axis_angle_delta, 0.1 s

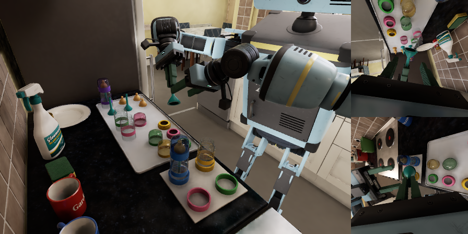R 431 -249 260, 42 57 -71, 5 -79 -61, 9. L 449 -181 258, 7 -79 -60, 91 -20 37, 58. Base. Camera 881 215 516, -61 -60 -52, -71 71 1

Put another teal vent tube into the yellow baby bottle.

right position: 0.0 0.0 0.0; gripper: 0.6
left position: 0.6 -0.3 -1.7
